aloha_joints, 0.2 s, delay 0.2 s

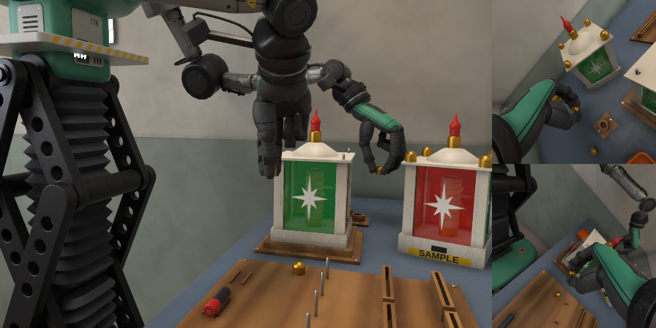R joints 33 35 -52 92 81 -73 -68, 382 -71 953, -1 1 -100, -23 97 1, 9, tips 15 34 124, 24 58 125, 6 59 125, -10 43 56, -22 41 51. L joints 15 22 -13 83 29 -57 -8, 532 244 919, 0 0 -100, -96 27 0, 10, tips 15 -35 124, 24 -59 125, 6 -60 125, -10 -43 56, -22 -42 51. Torso joints 451. Base. Camera 523 -604 1028, -31 94 -13, 95 31 0
[0.262, 0.389, -0.222, 1.453, 0.511, -0.997, -0.143, 0.10, 0.015, -0.035, 0.124, 0.024, -0.059, 0.125, 0.006, -0.060, 0.125, -0.010, -0.043, 0.056, -0.022, -0.042, 0.051, 0.572, 0.614, -0.900, 1.605, 1.416, -1.270, -1.187, 0.09, 0.015, 0.034, 0.124, 0.024, 0.058, 0.125, 0.006, 0.059, 0.125, -0.010, 0.043, 0.056, -0.022, 0.041, 0.051, 0.451, 0.000, 0.000, 0.000]

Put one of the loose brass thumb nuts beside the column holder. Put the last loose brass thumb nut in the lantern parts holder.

[0.426, 0.321, -0.277, 1.001, 0.665, -0.754, -0.427, 0.00, 0.016, -0.046, 0.120, 0.023, -0.056, 0.124, 0.006, -0.054, 0.122, -0.010, -0.042, 0.056, -0.021, -0.041, 0.051, 0.367, 0.695, -0.882, 1.711, 1.126, -0.894, -0.673, 0.00, 0.016, 0.047, 0.120, 0.023, 0.052, 0.123, 0.006, 0.052, 0.122, -0.011, 0.043, 0.056, -0.021, 0.041, 0.051, 0.450, 0.000, 0.000, 0.000]
